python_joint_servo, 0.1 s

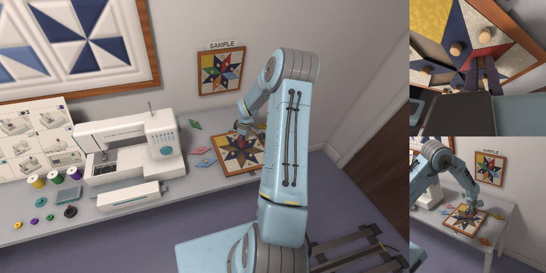R joints 26 48 11 102 -24 36 -61, 552 -165 32, -1 1 -100, 72 -70 -1, 13. Torso joints 491. Camera 16 164 717, 65 -18 -74, -27 -96 0
arm.servo_j([0.454, 0.843, 0.185, 1.788, -0.422, 0.629, -1.063])
arm.gripper.move(0.013)
torso.move(0.491)

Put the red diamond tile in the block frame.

arm.gripper.move(0.028)
